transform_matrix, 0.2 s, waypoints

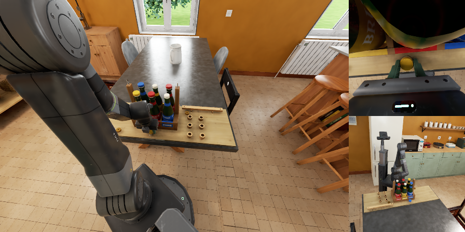R 251 -266 36, 10 -14 -98, -82 -57 0, 35. Base. Head -49 48. Camera -118 -60 617, 44 -50 -74, -75 -66 0
matrix: 0.566 -0.818 0.101 0.251 -0.806 -0.575 -0.141 -0.266 0.174 -0.002 -0.985 0.036; gripper: 0.035
base: 0.000 0.000 0.000
head: -0.853 0.838

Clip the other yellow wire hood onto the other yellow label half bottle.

matrix: 0.566 -0.818 0.102 0.251 -0.806 -0.575 -0.143 -0.266 0.176 -0.002 -0.984 0.043; gripper: 0.021
head: -0.850 0.837
